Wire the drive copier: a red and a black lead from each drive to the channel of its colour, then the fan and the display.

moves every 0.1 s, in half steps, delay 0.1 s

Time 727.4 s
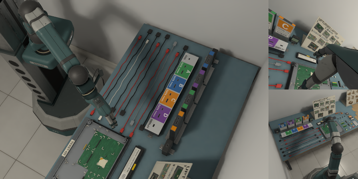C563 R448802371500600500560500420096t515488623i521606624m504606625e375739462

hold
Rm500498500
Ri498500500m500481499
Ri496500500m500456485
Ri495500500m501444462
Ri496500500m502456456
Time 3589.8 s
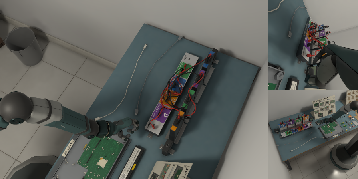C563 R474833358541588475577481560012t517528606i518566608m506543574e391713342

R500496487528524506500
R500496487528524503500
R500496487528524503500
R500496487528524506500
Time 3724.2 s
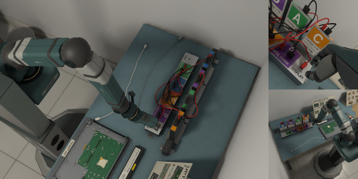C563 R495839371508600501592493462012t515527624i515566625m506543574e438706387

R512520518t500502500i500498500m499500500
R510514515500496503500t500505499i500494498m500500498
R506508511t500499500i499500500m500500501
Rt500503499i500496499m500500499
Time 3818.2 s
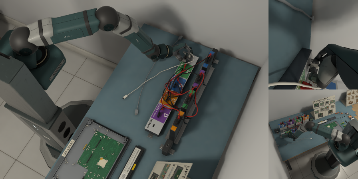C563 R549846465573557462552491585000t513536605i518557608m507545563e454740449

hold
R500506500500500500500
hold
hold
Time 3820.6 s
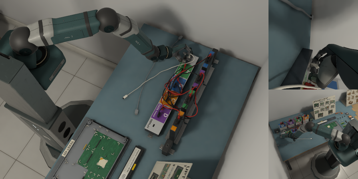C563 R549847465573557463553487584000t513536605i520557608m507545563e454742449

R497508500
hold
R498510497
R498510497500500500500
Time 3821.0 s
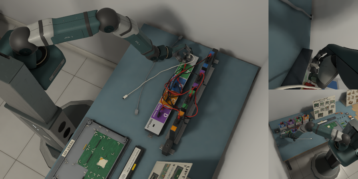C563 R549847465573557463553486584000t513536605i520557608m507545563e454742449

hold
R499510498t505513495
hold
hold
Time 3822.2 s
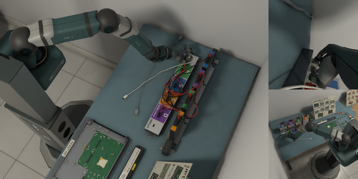C563 R549848465574557463553485583000t513536605i518557608m507545563e454743449

hold
R498514497501500502500
hold
R499516498
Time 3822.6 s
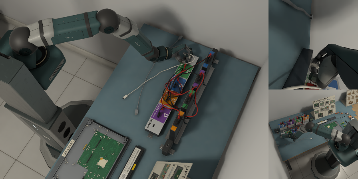C563 R549848464574557463554484583000t513536605i518557608m507545563e455743449

hold
hold
Rt506516492i504481486
R499518498t507517492
Ri505480485
Rt507518490i504481488
R499520498
hold
R498522497
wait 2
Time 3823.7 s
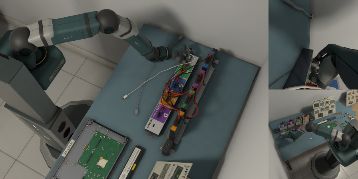C563 R549848464574557464554483583000t513537605i518557608m507545563e455743449

R499524498
hold
hold
Rt507519488i504480486
Ri505480486
R499524498497500502500t508520488
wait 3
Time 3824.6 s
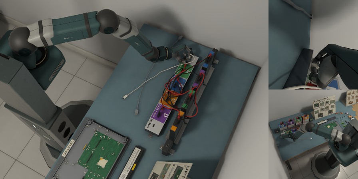C563 R549848464574556464553483583000t513537605i518557608m507545563e455744449

R499526498
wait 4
R499526498497500502500t508521487i505478485
hold
R499528498495500504500
hold
hold
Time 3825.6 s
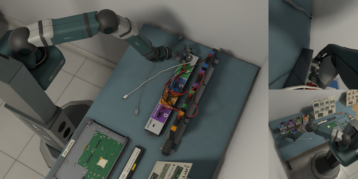C563 R549848464574556463553484583000t513537605i518557608m507545563e455744449

hold
R499530498
R499530498495500504500
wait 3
R500530497t508522486i505477484
R500532497t508523485
Ri505477483
hold
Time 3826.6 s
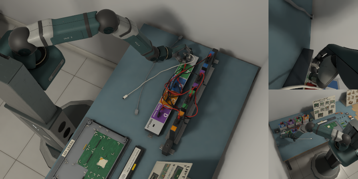C563 R549848464574556463553485583000t513537605i518557608m507545563e454744449

R499532498
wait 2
R500534497
hold
R500534497496500505500
hold
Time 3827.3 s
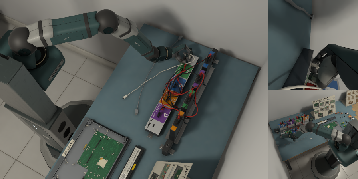C563 R549848464574556463553485583000t513537605i518557608m507545563e454744449

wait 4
R500536500
hold
R499536498
hold
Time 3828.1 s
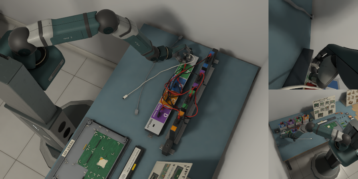C563 R549848464574557463553485583000t513536605i518557608m507545563e454744449

hold
hold
R499538498495498504500
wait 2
R499530498
R500522500t507519489i504481487m500500499
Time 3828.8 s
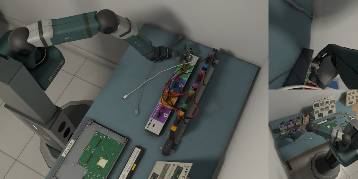C563 R549848465574556463553486584000t513536605i518557608m507545563e454743449

R500514500t507516491i504483490
R500508500t506514492i503485491
R500504500494498502500t506513493i503486492
R500500500491496504500t506512494i503488493
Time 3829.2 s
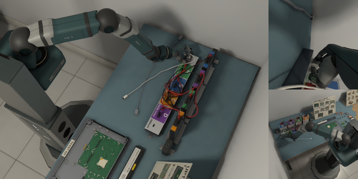C563 R549848465573557463553488584000t513536605i519556608m507545562e454742449

R500498500491496504500
R500496500491496504500t505511494i503489493
R500496500492496503500t504511495i502489494
R500496500494498502500
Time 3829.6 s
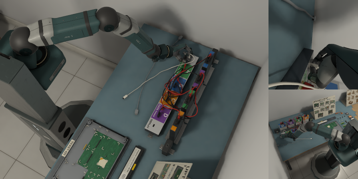C563 R549847465572557461551495586001t516535606i521557608m507545562e454740449

Rt502511495
Rt502507497i502492496
Rt501506497i501494496
Rt501508496i501493495
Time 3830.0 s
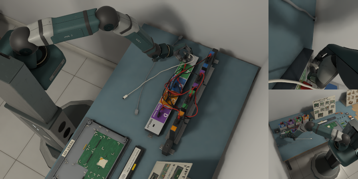C563 R549847465572557460550497586001t516535606i519557609m507545562e454739449

Rt501506497i501494496
R500498500500500500500t501502499i501498499
R498498501t500499500i500501500
Rt500496501i500503500
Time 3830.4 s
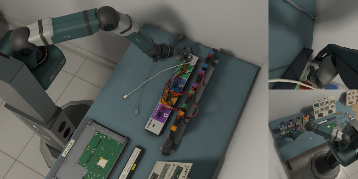C563 R549847465572557460550497586001t516535606i519557608m507545562e454739449

Rt500495500i500504500
Ri500503500
Rt500500499i499504500m500499502
R500502500
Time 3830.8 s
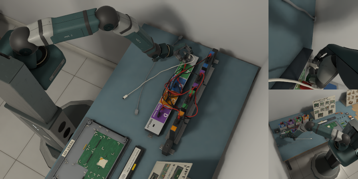C563 R549847465572557460550497586007t516531606i519561608m507545562e454739449

hold
Rt500500501m500500501
hold
Rm500500504
Rt501500500i500499500m500500506
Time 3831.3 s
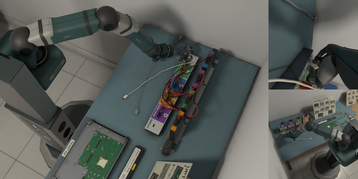C563 R549847465572557460550497586007t516531606i518563608m507544565e454739449

R495494504m500500506
R486480508500498500500m499500506
R478464514
R469450519503496500500i500500499
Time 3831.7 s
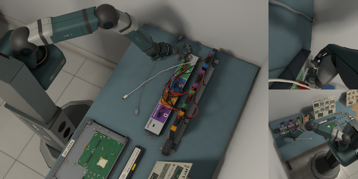C563 R547843466572557461549497587006t517531606i518563608m506543573e454734450

R458438521t500489501i499511499m500500502
R448428524503496500500t498484503i498516501
R438428514504496505500i498515501
R432434496504500509500t499491501
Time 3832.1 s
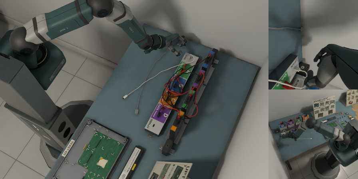C563 R536829471573559465547495588026t516518609i516577609m506543574e449717452

R433450468505508516500
R440474440508516524500
R447492423509522528500
R451500419507524530500
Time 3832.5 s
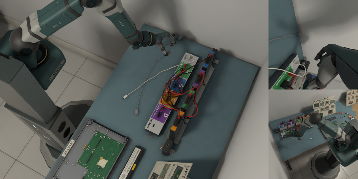C563 R522822461560571462555498583032t516515609i516579609m506543574e443702447

R450500420507524530500
R447500423509524528500
R443500425508526527500
R440500427508526527500
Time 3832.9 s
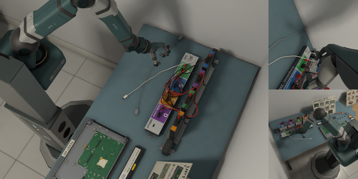C563 R509823445537583458569506572032t516515609i516579609m506543574e439694439

R435498431508526527500
R432496436508526527500
R430494440508526527500
R427492443508528527500
